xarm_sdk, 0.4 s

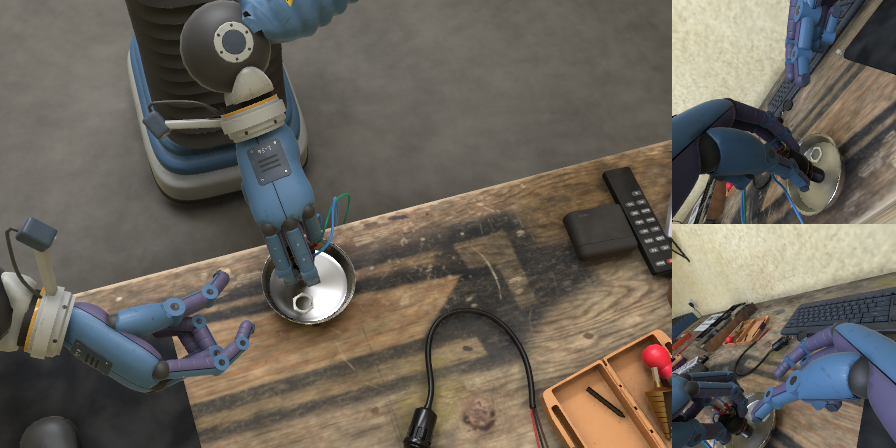R 962 -123 1014, -27 90 -35, 96 24 -11, 23, tips 16 14 144, 15 70 142, 6 34 81, -9 32 70. L 904 -38 971, 24 19 -95, -97 0 -25, 28, tips 13 -24 145, 24 -64 142, 5 -69 143, -9 -36 57. Camera 1210 -129 1658, -42 19 -89, 31 95 6
right.set_servo_cartesian([962.2, -122.9, 1014.0, -162.9, -68.5, 88.3])
right.set_gripper_position(170)
right.move_thumb(16.3, 13.6, 144.5)
right.move_index(15.4, 69.8, 142.3)
right.move_middle(6.3, 33.9, 81.3)
right.move_ring(-9.1, 31.6, 70.4)
left.set_servo_cartesian([904.2, -37.5, 971.4, -165.5, 10.6, -87.2])
left.set_gripper_position(202)
left.move_thumb(12.6, -23.9, 144.8)
left.move_index(24.1, -64.1, 142.3)
left.move_middle(5.5, -68.9, 143.4)
left.move_ring(-8.9, -35.9, 57.5)

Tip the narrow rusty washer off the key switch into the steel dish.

right.set_servo_cartesian([956.8, -93.7, 980.1, -181.6, -64.1, 117.0])
right.set_gripper_position(180)
right.move_thumb(15.1, 12.5, 144.4)
right.move_index(15.4, 69.4, 142.3)
right.move_middle(5.9, 34.7, 81.4)
right.move_ring(-9.2, 31.4, 70.0)
left.set_servo_cartesian([904.0, -37.5, 971.7, -165.5, 10.5, -87.2])
left.set_gripper_position(90)
left.move_thumb(15.8, -56.7, 141.5)
left.move_index(21.2, -48.1, 136.3)
left.move_middle(5.5, -47.8, 134.8)
left.move_ring(-8.8, -36.0, 57.5)
